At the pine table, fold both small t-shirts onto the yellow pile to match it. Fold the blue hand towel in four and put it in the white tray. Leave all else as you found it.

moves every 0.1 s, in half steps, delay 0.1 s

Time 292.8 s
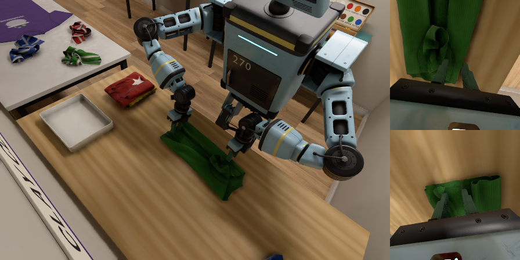C551 R494703412486598488573518566031e457613470 L560699371489599490574515566031e623626328

R501456526512500487500 L523464493510500490500
R502456528513500485500e490464522 L524464495510500490500
R502456528513500485500e490464522 L523464493510500488500
R500458529512502487500 L524464489510502488500
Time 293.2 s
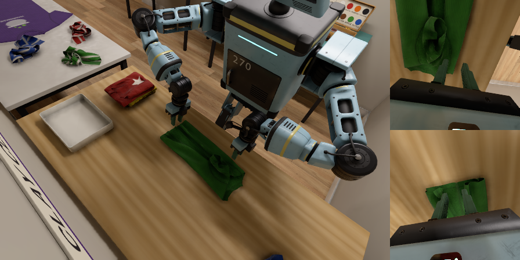C551 R494694417496600497574505567031e455605475 L564691370496600497574505567031e627621326

R496468531509508492500 L532472475507512493500
R489476535504514497500 L534478458502524498500
R487482537500516500500 L539482449500528500500
R485484536500516500500 L538482447500530500500
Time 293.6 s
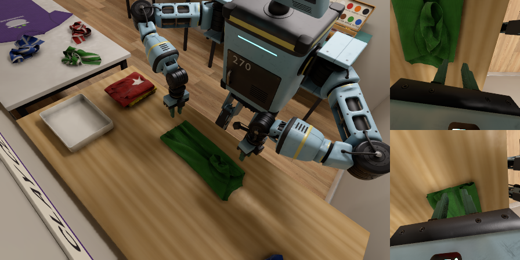C551 R492688425500600500580500560031e453602484 L572685362500600500583500556031e638615325

R487484535502518500500 L538484447500530500500
R487484537500518500500 L536484448500528500500
R487482535500518500500 L538482447500528500500
R486484533500516500500 L535484452500528500500
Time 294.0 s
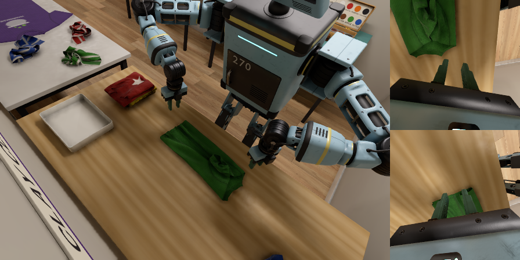C551 R489684433500600500587500549031e453601494 L580682351500600500593500536031e651610327

R492490522500510500500 L523490471500518500500e532482508
L508498490
L500500498
hold
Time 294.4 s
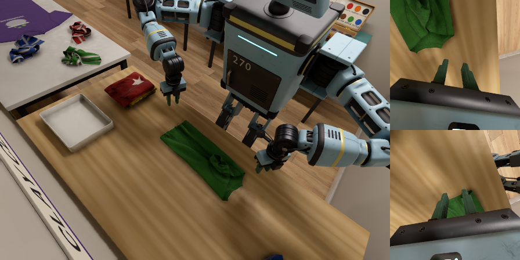C551 R488683435500600499589500545031e453601498 L583680347500600500596500529031e656607328

hold
B500505500
B500513500
B501521499
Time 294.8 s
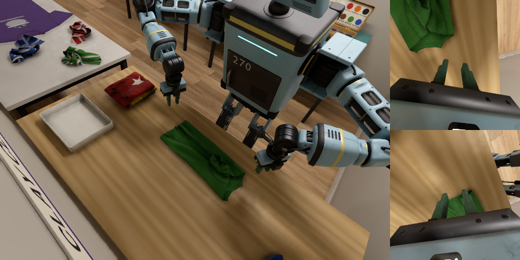C551 R489683434500600499589500545031e455600497 L584680346500600500596500529031e657607326

B501527499
B501529499
B501526499
B501519499
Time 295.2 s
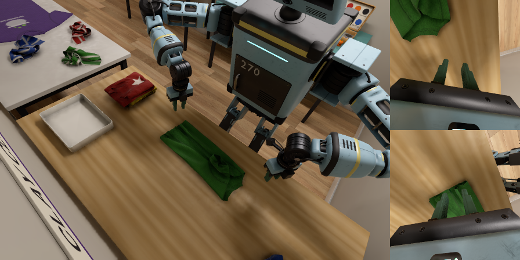C551 R499683425500600500589500545031e463601489 L593681336500600500596500529031e665607318

B500510499
hold
hold
hold
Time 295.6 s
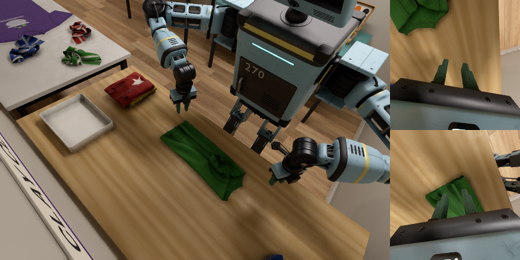C551 R500683425500600500589500545031e465600487 L594680335500600500596500529031e667607316

hold
hold
hold
hold
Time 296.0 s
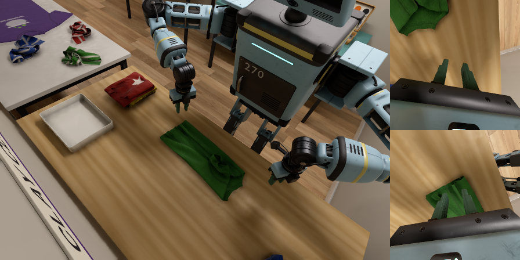C551 R500683424500600500589500545031e465601487 L594681335500600500596500529031e666607316

R522502479498514500500 L485502499500512500500
R544502456496526503500 L471504496500524502500
R554502446496532503500 L466506493502528502500
R554502446496534503500 L466504493502528502500
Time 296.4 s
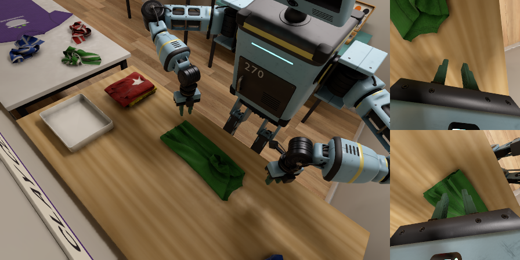C551 R507683417499600498595502531031e465603477 L589681335500600501599500515031e662608314

R553502450496534503500e510512418 L464504495500528502500
R553502450496532503500e514510420 L464504495500526502500
R553502448496532501500e519514421 L466504495500528502500
R553502448496532501500 L466504495500528502500
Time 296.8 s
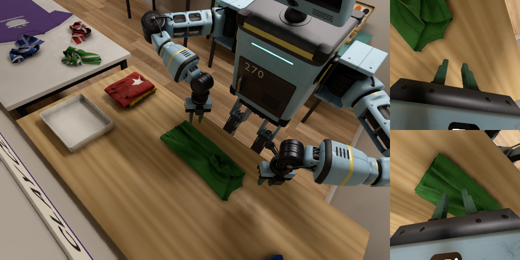C551 R519684406496600496600504507031e468606459 L582682333499600502600501494031e655609313

R553504450496532503500 L466506495502528502500
R553500448496532503500 L464502495503528504500
R553502448496532503500 L466504495501528504500
R553502450496532503500 L466504495500526502500
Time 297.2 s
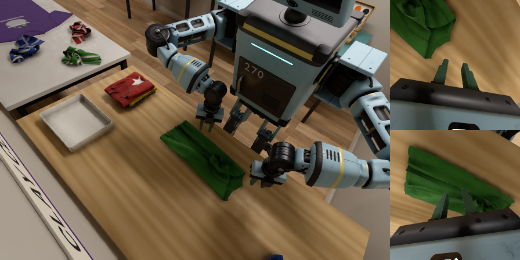C551 R530684395493600495598506483031e474610443 L574683332498600503596503474031e648610312

R553502450495532503500e542514434 L464504495500526502500
R551504451496532501503e545514438 L466504495500528502503
R553502448496532501500e549516441 L466504495502528502500e467496499
R553502448496532503500e552518443 L466506495502528502500
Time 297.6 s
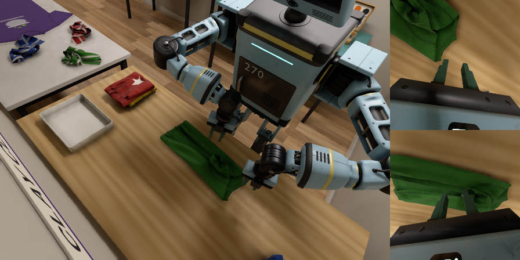C551 R541685384491599494591506459034e484614429 L567684331498600505589504454034e641610312

R553502448495532503500e554516446 L466504495500528502500
R553504450496532503500e557516450 L466506495500528502500
R553502450496532503500e559514451 L466504495501526504500
R552504453496530503500 L467506497501524504500
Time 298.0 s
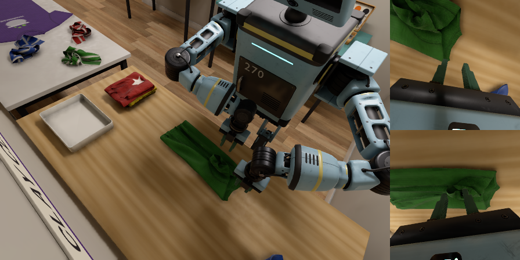C551 R553685373487599494579507438034e497617418 L559685330498600506578506437034e634610312

R541516459496520501500 L473520499500516502500
R532528467 L476530503500506500500
R525536472 L481538506
R525536472 L481536506
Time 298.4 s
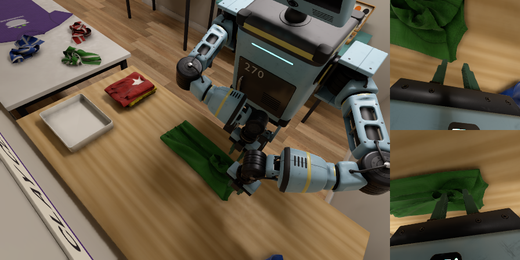C551 R560690365486599494573506431034e506622412 L554691330498600507573506432034e628614313

R527536472 L482536504
R527536472 L482538504
R527536470 L481538506
R525534472 L481536506
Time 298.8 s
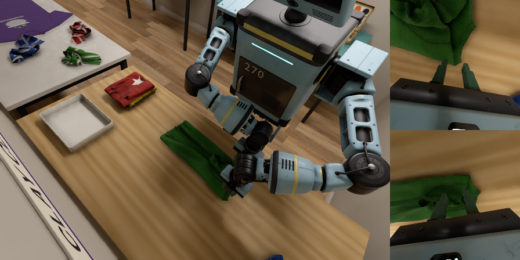C551 R566698359486599494573506432034e515626409 L550699331498600507573506432034e623618315

R515522485 L488522502
hold
L500500500
hold
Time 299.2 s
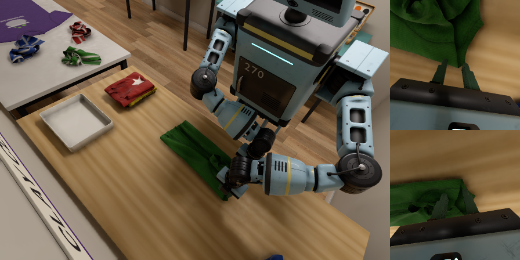C551 R568701357486599494573506432034e518628408 L549702332498600506573506432034e621620316

hold
R500506500 L500506500
R500512500 L500512500
R500514500 L500516500
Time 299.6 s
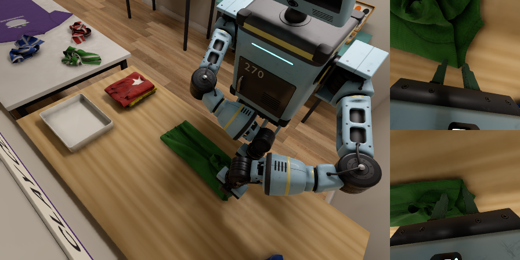C551 R568702357486599494573506432034e519628408 L549703332498600507573506432034e621621316

R500514500 L498514500
R500514502 L498514500
R500514502 L500514500e494500501
R500514500 L500514500
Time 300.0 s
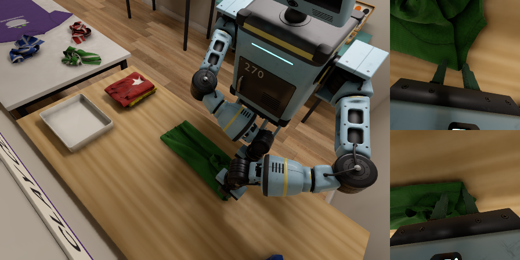C551 R568705357486599494573506432034e519630409 L549706332498600507573506432034e620622317

R500516500 L498514498
R500514500 L500516500
R500512500 L500514500
R500508500 L500508500
